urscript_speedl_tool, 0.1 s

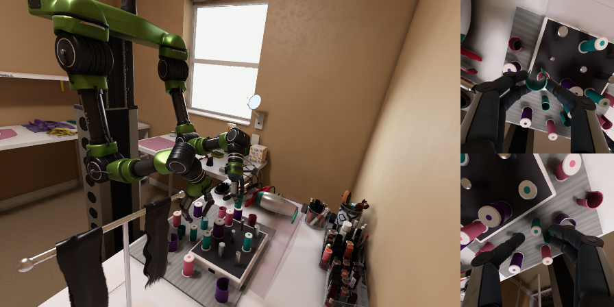R -65 455 626, -1 100 -1, -82 -2 -57, 39, tips 0 -29 145, 12 28 146, -12 28 146. L 81 427 727, 19 98 -3, -27 3 -96, 21, tips 0 19 145, 12 -23 147, -12 -15 146. Base. Camera 593, 4 32 95, 99 -12 0

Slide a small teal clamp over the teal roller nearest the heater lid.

speedl(in_tool([-0.215, -0.001, 0.041, 0.02, 0.02, -0.50]), a=5) # right
rq_move(175) # right
set_thumb([0.000, 0.000, 0.000]) # right
set_index([0.000, 0.000, 0.000]) # right
set_middle([0.000, 0.000, 0.000]) # right
speedl(in_tool([0.092, 0.203, -0.009, 0.14, -0.01, -0.66]), a=5) # left
rq_move(244) # left
set_thumb([0.000, 0.000, 0.000]) # left
set_index([0.000, 0.000, 0.000]) # left
set_middle([0.000, 0.000, 0.000]) # left
set_base([0.000, 0.000, 0.00])
